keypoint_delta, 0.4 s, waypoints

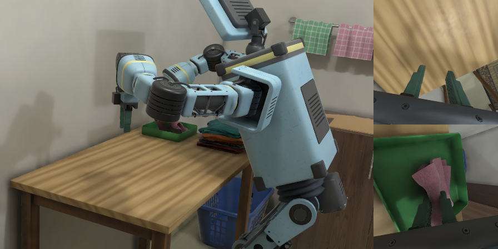R -37 596 2237, 26 76 60, 33 -65 68, 16. L -167 450 1589, 0 100 0, 36 0 -93, 39. Base. Camera 1461, 2 26 97, 100 -8 0

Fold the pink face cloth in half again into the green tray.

R502510503492509483489523478 L500500500 B500500500
